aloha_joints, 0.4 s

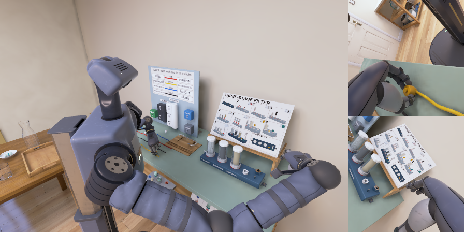R joints 60 17 -14 63 73 -83 -61, 698 -140 260, 29 31 -91, 22 90 38, 96, tips 15 -12 123, 21 106 124, 4 106 125, -13 107 122, -28 104 102. L joints -50 25 51 125 90 -95 -112, 178 394 29, 27 0 -96, 1 100 1, 16, tips 15 -31 124, 24 -63 125, 6 -62 125, -10 -40 63, -21 -40 57. Torso joints 748. Base. Camera 213 -602 742, 9 91 -41, 99 -12 -3
[-0.864, 0.429, 0.888, 2.178, 1.563, -1.666, -1.948, 0.17, 0.015, -0.031, 0.124, 0.024, -0.063, 0.125, 0.006, -0.062, 0.125, -0.010, -0.040, 0.063, -0.021, -0.040, 0.057, 1.055, 0.290, -0.241, 1.099, 1.270, -1.452, -1.073, 1.00, 0.015, -0.012, 0.123, 0.021, 0.106, 0.124, 0.004, 0.106, 0.125, -0.013, 0.107, 0.122, -0.028, 0.104, 0.102, 0.748, 0.000, 0.000, 0.000]

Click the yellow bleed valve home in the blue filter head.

[-0.864, 0.429, 0.888, 2.178, 1.563, -1.666, -1.948, 0.01, 0.017, -0.047, 0.119, 0.023, -0.056, 0.122, 0.006, -0.054, 0.122, -0.010, -0.040, 0.059, -0.021, -0.040, 0.054, 1.055, 0.289, -0.241, 1.099, 1.270, -1.452, -1.073, 1.00, 0.015, -0.012, 0.123, 0.021, 0.106, 0.124, 0.004, 0.106, 0.125, -0.013, 0.107, 0.122, -0.028, 0.104, 0.102, 0.748, 0.000, 0.000, 0.000]
